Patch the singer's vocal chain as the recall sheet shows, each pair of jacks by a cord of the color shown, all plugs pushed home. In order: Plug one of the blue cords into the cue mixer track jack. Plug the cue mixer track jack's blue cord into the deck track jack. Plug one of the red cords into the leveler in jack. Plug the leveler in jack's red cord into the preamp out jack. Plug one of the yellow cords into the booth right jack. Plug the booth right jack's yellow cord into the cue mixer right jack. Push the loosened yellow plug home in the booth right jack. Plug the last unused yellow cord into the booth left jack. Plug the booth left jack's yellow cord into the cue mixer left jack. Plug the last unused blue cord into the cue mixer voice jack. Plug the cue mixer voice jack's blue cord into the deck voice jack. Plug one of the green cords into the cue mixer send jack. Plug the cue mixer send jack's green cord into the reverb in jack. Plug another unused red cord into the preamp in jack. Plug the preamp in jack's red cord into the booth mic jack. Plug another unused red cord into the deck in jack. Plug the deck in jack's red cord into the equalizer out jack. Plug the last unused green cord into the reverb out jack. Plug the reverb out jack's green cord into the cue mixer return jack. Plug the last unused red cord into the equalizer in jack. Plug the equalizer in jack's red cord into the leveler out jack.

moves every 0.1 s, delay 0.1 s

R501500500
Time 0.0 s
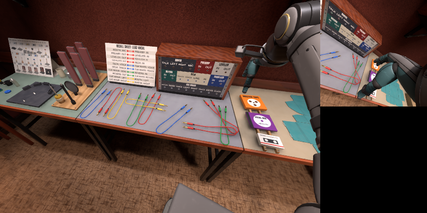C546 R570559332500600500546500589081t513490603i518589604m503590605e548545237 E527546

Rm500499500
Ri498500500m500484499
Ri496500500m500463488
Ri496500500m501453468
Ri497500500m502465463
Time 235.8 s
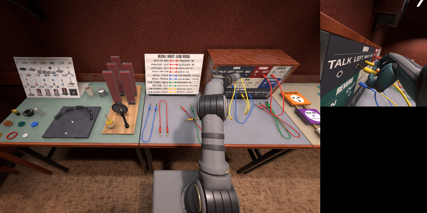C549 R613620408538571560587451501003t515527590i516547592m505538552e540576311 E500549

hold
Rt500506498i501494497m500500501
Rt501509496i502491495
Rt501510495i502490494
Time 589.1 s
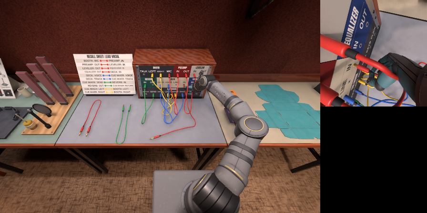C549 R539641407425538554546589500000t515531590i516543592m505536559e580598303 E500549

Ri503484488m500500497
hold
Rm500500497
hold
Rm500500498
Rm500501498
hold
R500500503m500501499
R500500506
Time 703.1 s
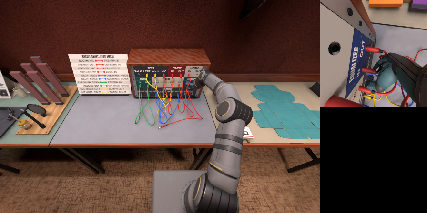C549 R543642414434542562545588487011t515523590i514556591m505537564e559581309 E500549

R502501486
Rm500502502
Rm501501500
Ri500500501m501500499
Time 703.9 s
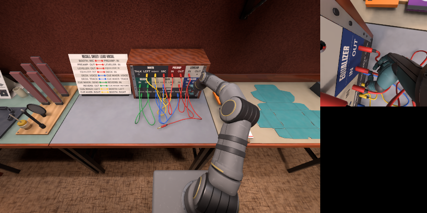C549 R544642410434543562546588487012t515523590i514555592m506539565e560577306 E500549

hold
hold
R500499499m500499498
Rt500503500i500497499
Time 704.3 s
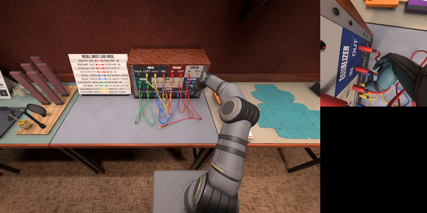C549 R544642410434543562545588487011t515523590i515555592m505537564e560577306 E500549

Rt500505500i500494499m500499499
Ri501495500
Ri501495500
Ri501495500
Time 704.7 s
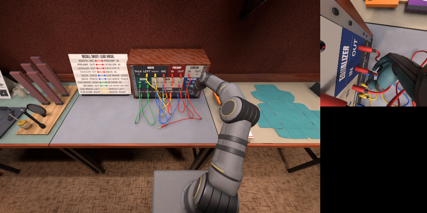C549 R544642410434543562545588488005t515527590i515551592m505537563e560577306 E500549

Rt500501500i500495500
Rt500502500i500495500
Rt500504500i500495499
Rt500504500i501495499
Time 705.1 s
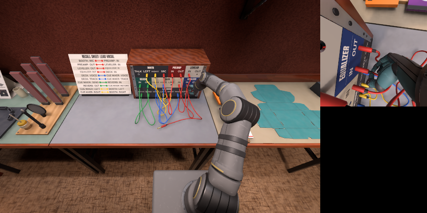C549 R544642410434543562545588488000t515529591i516545592m505537563e561577306 E500549

Rt500505500i501495499
Rt500499500i501495498
Rt501504498i501495497
Rt501511494i502490492m500500497
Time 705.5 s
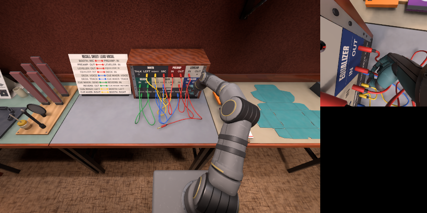C549 R544642409434543562545588488000t515530591i516543593m505537563e561577306 E500549

Rt502517490i503486488
Rt502517490i503485488
Rm500500497
hold
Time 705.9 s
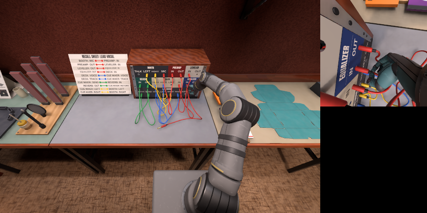C549 R544642410434543562545588488000t515530590i516542592m505537561e560577306 E500549

hold
Rm500500497
hold
Rm500500497
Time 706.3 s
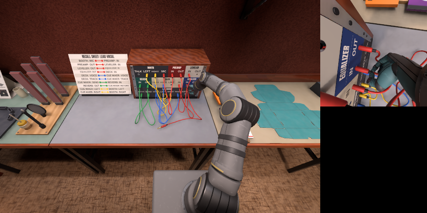C549 R544642410434543562545588487000t515531590i516542591m505538559e560577306 E500549

Rt502515492
Ri503487490m500500498
R501500501m500500498
R501500504t502515491m500500498
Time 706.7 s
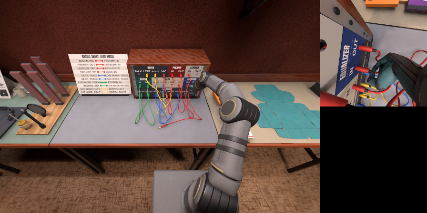C549 R544642410434543562546588487000t515533589i517540590m505538556e560577306 E500549

R501500507m500500498
R501500509
R501500510
R499500510
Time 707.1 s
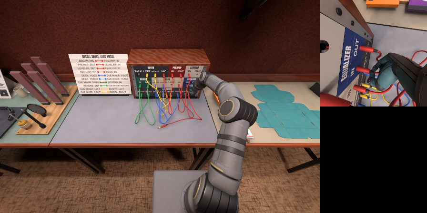C549 R544642411434543562546588487000t514531591i516542591m505538553e560579308 E500549

R499499509500500500500
R499499509
hold
R499500509
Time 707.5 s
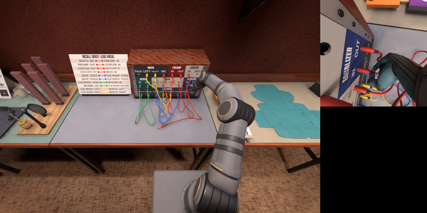C549 R544642412434543561546588487000t513531590i516542590m505538553e560580310 E500549

hold
hold
R499500506
R499500503t503511494i502491495m500500501
R499500501t501500499i499505500m500500504
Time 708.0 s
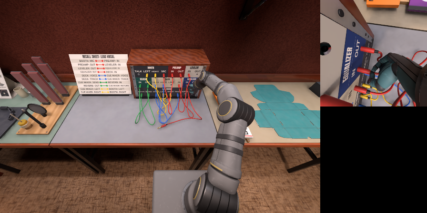C549 R544642412434543562546588487000t513531590i516543590m505538553e560580310 E500549

R499499500t501492500i498514501m500498507
R499499500t501490501i498515501m500499507
R499500499t501489502i498512501
Rt501493501i499504501m500500504
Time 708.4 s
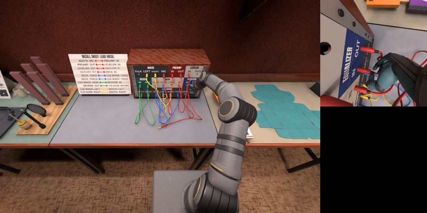C549 R544642411434543562546588487010t514524590i514556591m505536560e560578308 E500549

R500500499t500499500m500500503
R501499497i500499500
R503498495m500501502
R506496491
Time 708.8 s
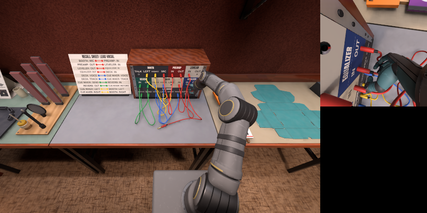C549 R544642411434543562546588487014t514520591i514558592m505536562e560578307 E500549

R509493486
R513488477
R516483470m500500499
R521475466
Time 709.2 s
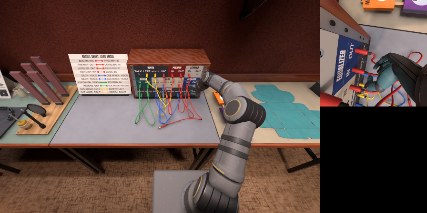C549 R547639405434543562546588487014t514521591i514558592m505537564e562574304 E500549

R525468466
R526462465e509472464
R523459464
R517458461
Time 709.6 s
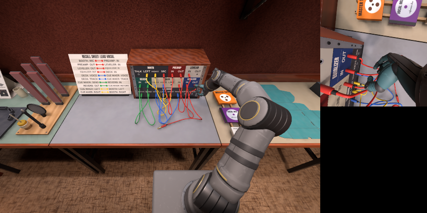C549 R555629394434543562546588487014t514521591i514558592m505537563e565564293 E500549

R511460458
R507464460
R505469464
R504476472
